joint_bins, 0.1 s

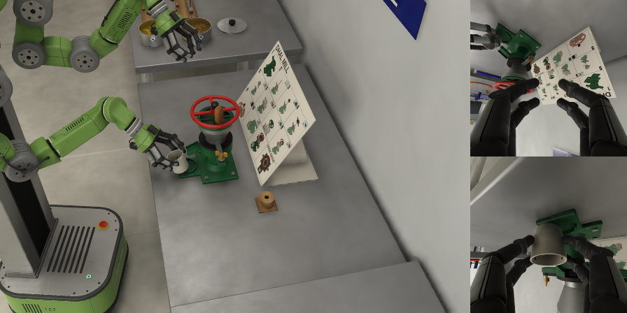R joints -37 -30 51 86 -15 -86 -13, 521 -55 66, 77 -19 -61, 24 97 0, 42, tips 19 -29 146, 18 28 146, -18 29 146, -18 -30 146. L joints 16 -18 81 80 80 -132 -68, 552 198 300, 62 -35 -70, 50 87 1, 29, tips 18 22 146, 18 -23 146, -18 -23 146, -18 22 147. Torso joints 674. Base. Camera 761 -1245 1290, -3 70 -71, 100 5 1

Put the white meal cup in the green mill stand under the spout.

127 128 128 127 128 128 129 54 128 128 128 128 128 128 128 128 128 128 128 128 128 128 128 128 128 128 128 59 128 128 128 128 128 128 128 128 128 128 128 128 128 128 128 128
